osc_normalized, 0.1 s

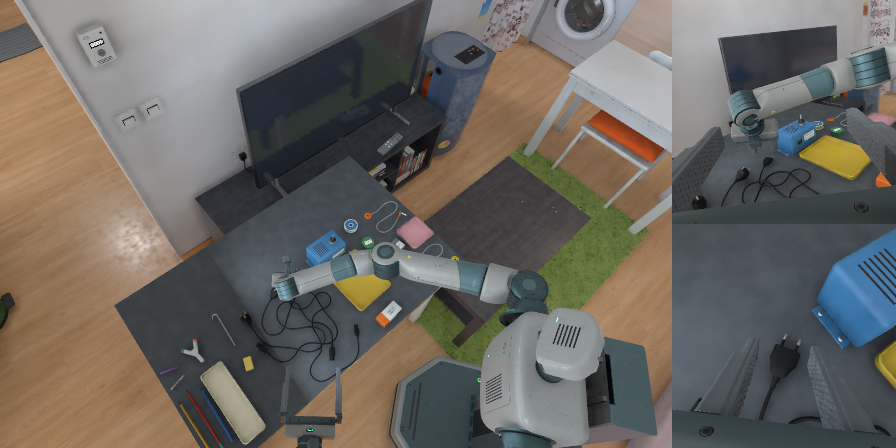R 818 -278 799, 12 -57 -81, -98 -21 0, 52. L 629 119 1073, 22 -97 -7, -97 -22 3, 128. Camera 549 361 2287, 10 -51 -85, -97 -24 4

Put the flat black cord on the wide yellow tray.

[-0.002, -0.008, -0.052, 0.000, 0.000, 0.000, 0.19, 0.000, 0.000, 0.000, 0.000, 0.000, 0.000, -1.00]
